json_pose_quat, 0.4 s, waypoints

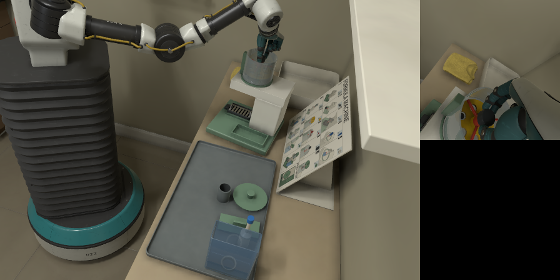R 689 -194 1060, 0 0 -100, 67 74 0, 23, tips 14 27 124, 24 65 126, 7 65 125, -10 41 65, -21 40 58. Base. Camera 158 -1181 1633, 27 69 -67, 96 -27 11
{"arm": {"position": [0.689, -0.194, 1.060], "rotation": [0.000, 0.362, 0.932, -0.002], "gripper": 0.023, "thumb": [0.014, 0.027, 0.124], "index": [0.024, 0.065, 0.126], "middle": [0.007, 0.065, 0.125], "ring": [-0.010, 0.041, 0.065], "little": [-0.021, 0.040, 0.058]}, "base": [0.000, 0.000, 0.000]}

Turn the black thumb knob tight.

{"arm": {"rotation": [0.002, 0.627, 0.779, -0.002], "gripper": 0.007, "thumb": [0.016, 0.042, 0.120], "index": [0.022, 0.055, 0.123], "middle": [0.006, 0.057, 0.122], "ring": [-0.010, 0.041, 0.061], "little": [-0.021, 0.040, 0.054]}}
